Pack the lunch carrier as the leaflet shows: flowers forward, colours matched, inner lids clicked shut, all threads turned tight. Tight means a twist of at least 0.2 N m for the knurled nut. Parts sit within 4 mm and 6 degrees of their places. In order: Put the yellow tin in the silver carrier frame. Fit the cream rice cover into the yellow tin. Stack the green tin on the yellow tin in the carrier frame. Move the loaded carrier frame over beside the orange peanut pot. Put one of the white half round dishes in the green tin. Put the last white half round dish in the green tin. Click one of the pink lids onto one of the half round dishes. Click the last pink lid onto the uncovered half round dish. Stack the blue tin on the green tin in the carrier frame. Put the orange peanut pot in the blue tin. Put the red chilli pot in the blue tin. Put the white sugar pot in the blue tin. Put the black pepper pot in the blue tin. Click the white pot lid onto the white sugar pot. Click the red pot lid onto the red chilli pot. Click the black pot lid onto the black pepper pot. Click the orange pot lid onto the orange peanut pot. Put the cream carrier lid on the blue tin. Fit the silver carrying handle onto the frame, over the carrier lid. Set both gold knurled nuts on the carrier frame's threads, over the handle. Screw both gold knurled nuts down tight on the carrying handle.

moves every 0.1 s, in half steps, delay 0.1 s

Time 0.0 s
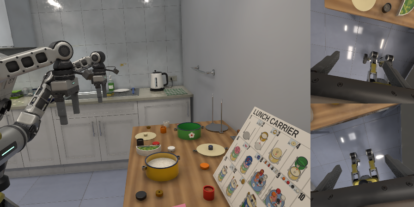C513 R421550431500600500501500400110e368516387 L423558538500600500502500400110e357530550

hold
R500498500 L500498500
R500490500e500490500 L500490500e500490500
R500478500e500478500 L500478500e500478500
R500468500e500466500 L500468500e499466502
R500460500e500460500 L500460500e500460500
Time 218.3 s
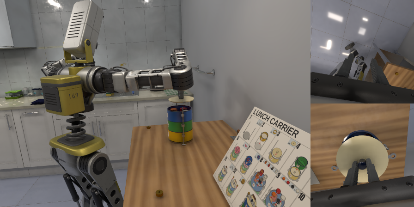C513 R525562533500600500491500600021e519525464 L390551619500600500599500514043e322521622

R496520500
R500508500
hold
hold
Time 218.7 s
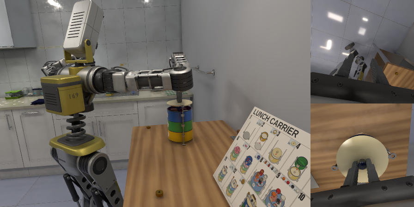C513 R524565533499600500492499600021e519526462 L390551619500600500599500514043e322521622

hold
R500500500
R497502501
R497506501
R500508500
R500510500
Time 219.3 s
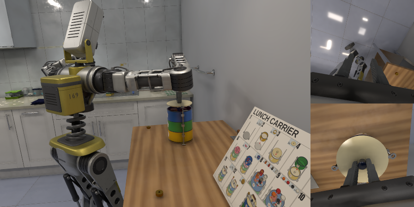C513 R524566533499600500492500600021e518527462 L390551619500600500599500514043e322521622

R500510500
R500510500
R500510500
R500510500
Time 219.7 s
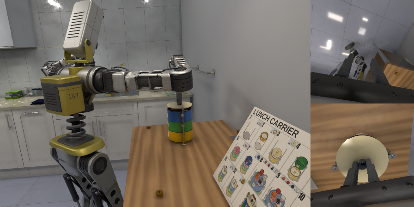C513 R524569533500600500492499600021e518527462 L390551619500600500599500514043e322521622

R500510500
R500510500
R500510500
R500510500
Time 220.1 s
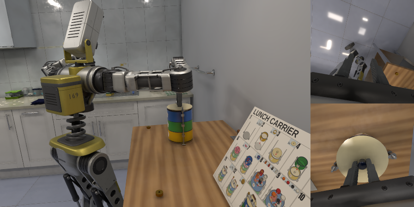C513 R524571533499600501492499600021e518527462 L390551619500600500599500514043e322521622

R500510500
R500506500
hold
hold
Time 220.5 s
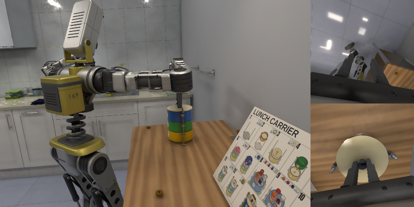C513 R524572533499600500492500600021e518528462 L390552619500600500599500514043e322521622

R500504500500502500514
hold
hold
hold
R500492500
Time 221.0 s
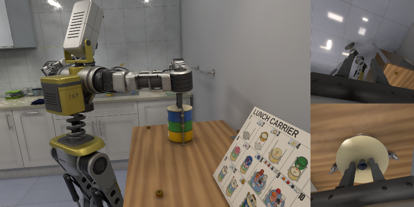C513 R524573533499600500493500600035e518528462 L390552619500600500599500514043e322521622

R500480500
R502462501500498500500
R505442499500496500500
R516438493500482500505
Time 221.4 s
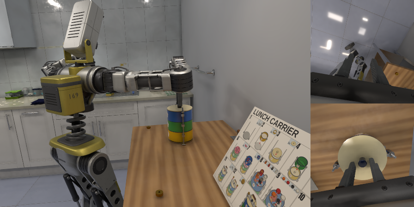C513 R524569533499600500492500600035e518527462 L390551619500600500599500514043e322521622

R533452487499460502500
R547472483500438504506
R558492480499420506500
R564508477495412504507
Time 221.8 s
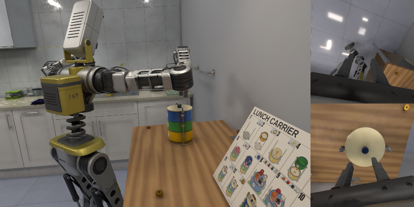C513 R530558530498600500465499594046e519526463 L390551619500600500599500514043e322521622

R567518477496410502500e500498504
R568524475496408502506e501498503
R569528473495408501500
R568532475495408501507
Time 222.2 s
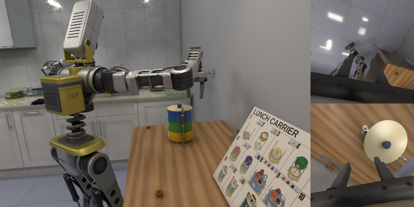C513 R546562524496600494410499544059e519526465 L390552619500600500599500514043e322521622

R570536476496408500500
R570540476494406499507
R570542476495406497500
R570544479495408497506
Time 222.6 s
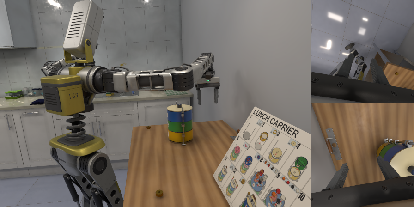C513 R560569520501599489401499485073e520527466 L390551619500600500599500514043e322521622

R570546479496408495500
R570548479496408495507
R571548477497408494500
R571552481499408495506
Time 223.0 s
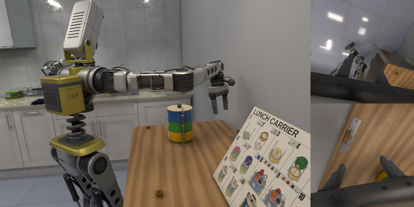C513 R577580514512599491440499420086e520530467 L390551619500600500599500514043e322521622

R568554482499410495500
R563554483500422493500e507508516
R557554485500448496500
R544548488500474496500
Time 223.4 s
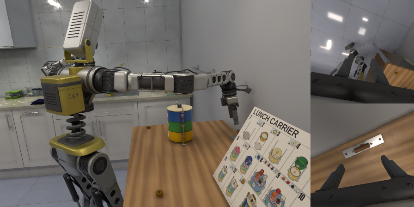C513 R591592510518598499496500400092e522532472 L390551619500600500599500514043e322521622

R524538495499490497500
R510524499
hold
R502502501
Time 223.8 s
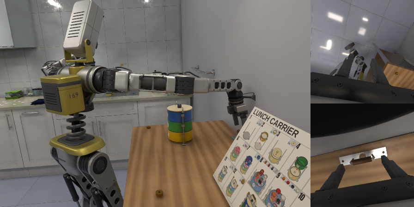C513 R596599508519598500504499400092e522535475 L390552619500600500599500514043e322521622

hold
hold
R501508503502500501500
R501518503
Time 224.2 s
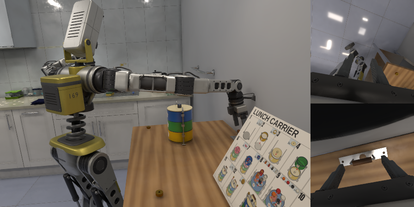C513 R596599508520598500504499400092e522535475 L390551619500600500599500514043e322521622

R502532501502498501500
R500542500
R499538502
R500530500500500500493
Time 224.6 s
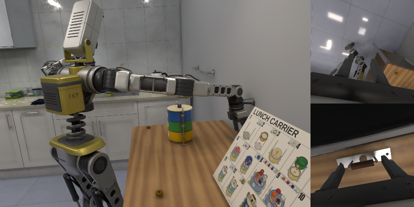C513 R596607509519598501505501400092e522538478 L390551619500600500599500514043e322521622

R500518500
R500508500500500500481
hold
hold
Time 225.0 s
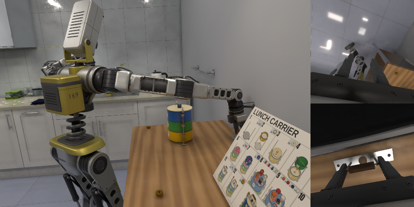C513 R596610509519598501505501400076e522539479 L390551619500600500599500514043e322521622

hold
R500498500
R496488502
R491474508
R475454523501496498500
R456438539500492500500
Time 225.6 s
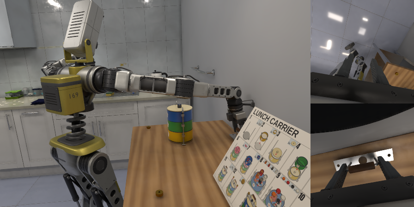C513 R594604511519598502506501400076e522536475 L390552619500600500599500514043e322521622

R438428554500488500500
R428422564500486500500
R423420569500484500500
R419422571499484502500
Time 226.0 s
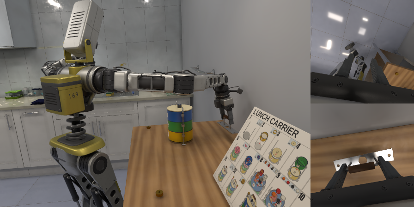C513 R579588524520598504516500401076e521531468 L390551619500600500599500514043e322521622

R419424571499484502500
R420424574502484501500
R417426574502484501500e507480527 Le498500499
R417428574499482502500e508474537
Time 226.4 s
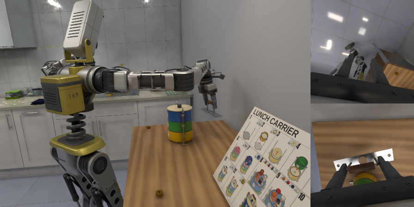C513 R561572540519598506528501404076e522528471 L390552619500600500599500514043e322521621

R417430574499482502500e510476547
R418436573499484502500e509484552
R430450561500488500500e507486548
R447468548e504486537
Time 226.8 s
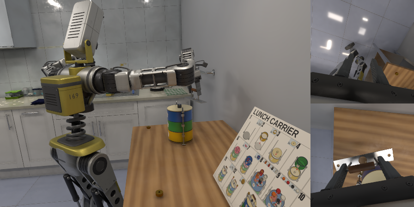C513 R545558555518598507538500408076e523523482 L390551619500600500599500514043e322520621

R468490530500496500500
R485506514
R495510504
hold
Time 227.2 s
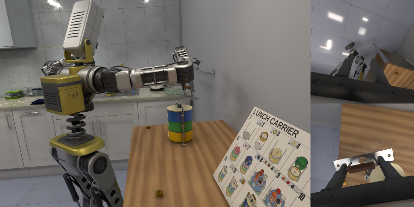C513 R540558559518598508540500408076e524523485 L390552619500600500599500514043e322520621

hold
hold
B500500497
B500500489
B500500476
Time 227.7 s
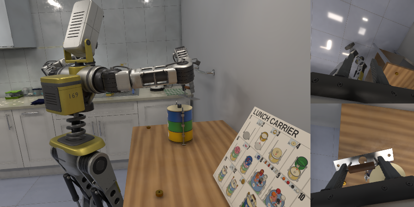C513 R541558557518598507539500408076e523523484 L391552619500600500599500513043e323520622

R501500498 B500500464
R502500497 L503500499 B500500453
B500500443
R499498497502502501500 B500500435
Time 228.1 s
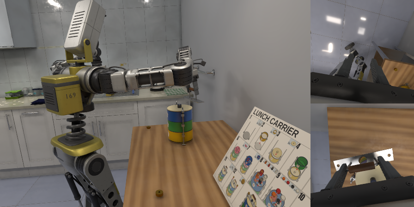C513 R545558540519598505528500404076e520523472 L403552619500600500600500502043e333520629

B500500429
R501500498500500500500 B500500426
R500500500 B500500424
B500500424
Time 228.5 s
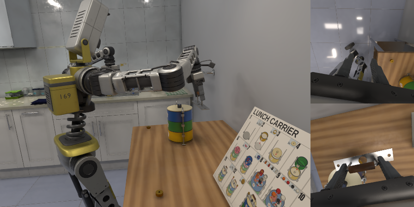C513 R547558508519598502506500400076e508523447 L426552616500600500598500480043e359520640

B500500427
B500500432
L500500500 B500500439
B500500447
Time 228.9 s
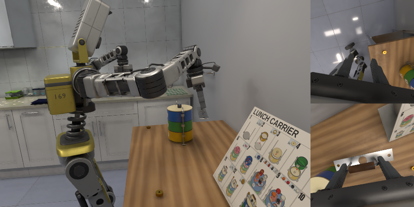C513 R542558476519598497484500401076e490523424 L447552607500600500591500459043e388520645

B500500457
R501498503 B500500468
L499500502 B500500481
hold
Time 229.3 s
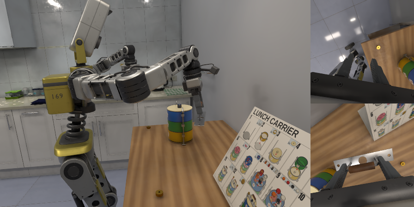C513 R536558459519598495473500404076e477523413 L458552601500600500586500449043e405520646

R501500503 L496500502
L497500501
hold
hold
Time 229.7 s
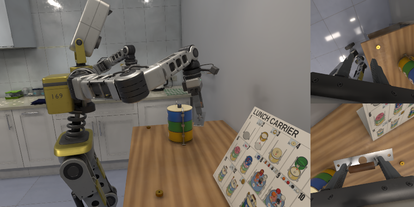C513 R536558459519598495472500404076e477523412 L458552601500600500586500449043e406520646

hold
R499498502
R497496512500498500500
R496494527500496500500
R491490555500492500500
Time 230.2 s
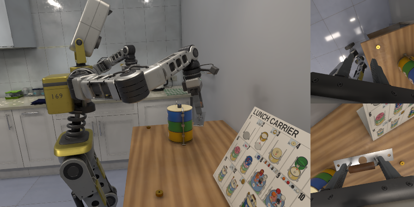C513 R536558461519598495473500404076e478523413 L458551600500600500586500448043e407520646

R486486580500488500500
R483484601500486500500
R482484614500484500500
R481484621500482500500
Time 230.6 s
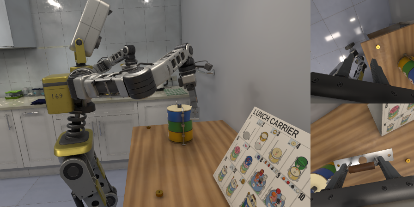C513 R532555479519598497482500402076e486521425 L458552600500600500586500448043e407520646

R481484621500480500500
R480488622500480500500
R480492622500482500500
R481498621501482498500
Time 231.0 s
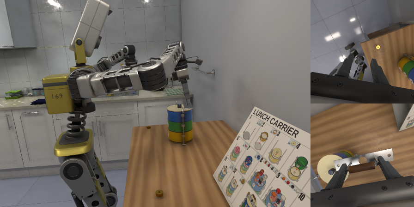C513 R529552502519598499495500400076e492518439 L458552600500600500586500448043e407520646

R481502616503482499500
R482514598502486501500
R487524574500492500500
R494528543
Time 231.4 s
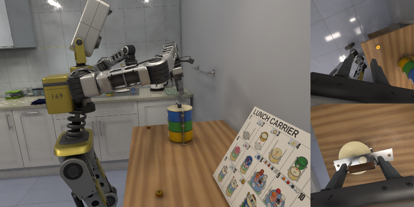C513 R524554529519598501508500400076e497518462 L458552601500600500586500448043e407520646

R498524515
R499514502
hold
hold
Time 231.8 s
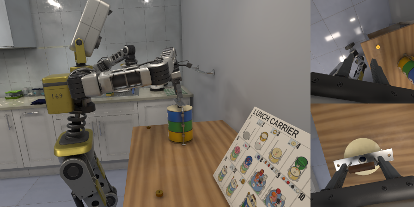C513 R524558533519598501508500400076e497519463 L458552600500600500586500448043e407520646

hold
R503500499
R504500500
R503502502
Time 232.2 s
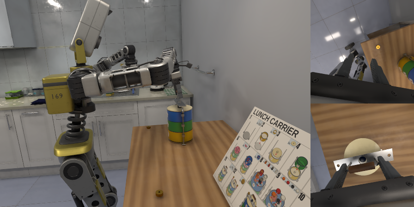C513 R524558533519598501508500400076e497519463 L458552601500600500586500448043e407520646

R500506500
R500510500
R500510500
R500510500
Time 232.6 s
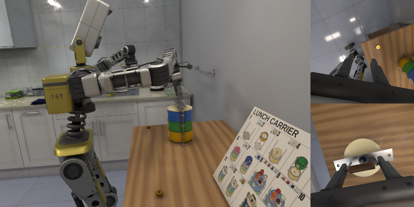C513 R524560533519598501508500400076e497520463 L458552601500600500586500448043e407520646

R500508500
R500508500
R500510500
R500510500
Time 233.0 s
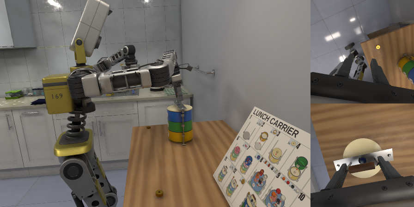C513 R524562533519598501508500400076e497521463 L458552601500600500586500448043e407520646

R500508500
R498508499
R498510499
R500508500
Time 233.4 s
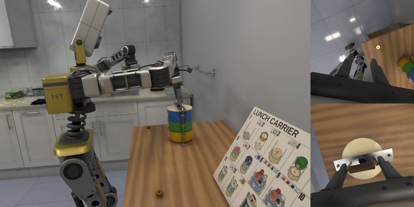C513 R524565533519598501508500400076e497523463 L458552601500600500586500448043e407520646

hold
hold
R500502500500500500510
R500502500500500500509
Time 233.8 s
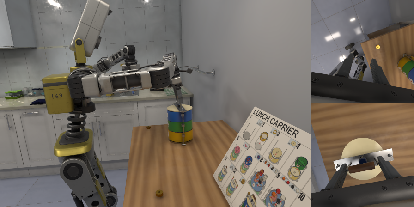C513 R524565533519598502508500400076e497523463 L458552601500600500586500448043e407520646

hold
hold
R500492500 L501506498
R500478500 L506516494
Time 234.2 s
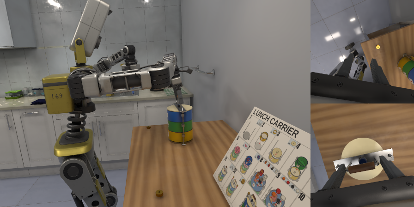C513 R524565533519598502508500400085e497523463 L458552601500600500586500448043e407520646

R500456500 L515536486
R500434500 L526560478
R494428487 L535580472500498500500
R483434465499504502500e491450472 L540596468
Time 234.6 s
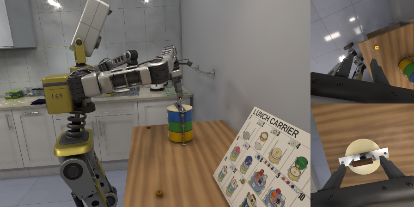C513 R524554533519598502508500400085e497518464 L462562597500600500586500449043e410522645

R469450433499508506500e485446438 L543606462500498500503
R454468408499510509500e479456409 L544608461
R443486391498512511500e475480393 L544608461498498499500
R441496382500512512500 L543610462
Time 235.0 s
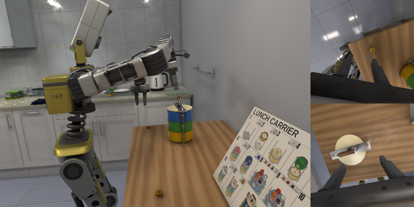C513 R515544514514599500501500400085e492508445 L472587588499600500587501450046e424531641

R441506382500512512500 L537606468499498497500
R440512381498512511500 L532594472501498498500
R439516383500512512500 L523572481e533524480
R440520384500512512500 L512548491e515514490
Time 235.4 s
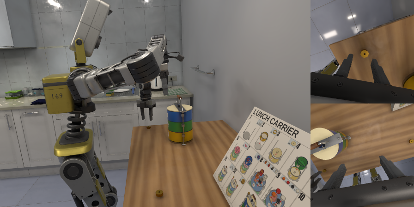C513 R503546492508600500494500400085e485511427 L478606582499600500587501451046e432538637

R443520391500512512500 L505524499
R448520403499510509500
R459518423499508506500 L502502501
R475512448
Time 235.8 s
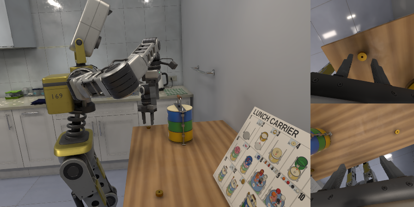C513 R492550469502600500486501401085e469517406 L479611582500600500587500451046e434540636

R488506472 L500500500
R496504491499500502500
L500500500
R500500500
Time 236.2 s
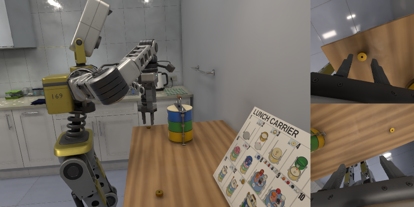C513 R489551464501600500485500401085e463520401 L479611582500600500587500451046e434541636

hold
L500502500
L500506500
L500514500
L499522502
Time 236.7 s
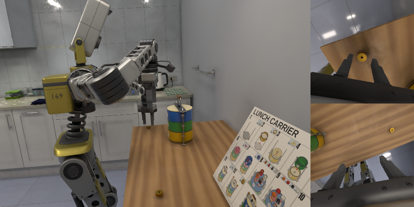C513 R489551464500600500485500401085e463520401 L479613582500600500587500451046e434541635

L499522502
L500518500
L501512498498500499489
L500508500
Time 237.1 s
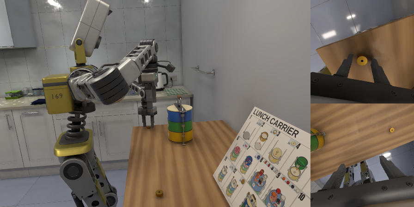C513 R489551464500600500485500401085e463520401 L479617582500600500587500451038e434543635

hold
hold
L500500500500500500479
hold
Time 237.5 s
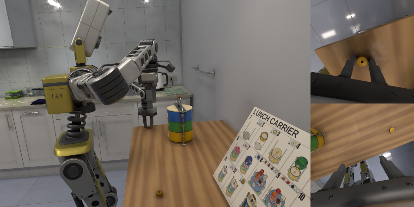C513 R489551464500600500485500401085e463520401 L479617582500600500587500451024e434543635

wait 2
R505504496 L500492500
R514508492500504500500 L500478500
R531518483500512500495 L498452503500498500500
R554530471500522500500 L491422508
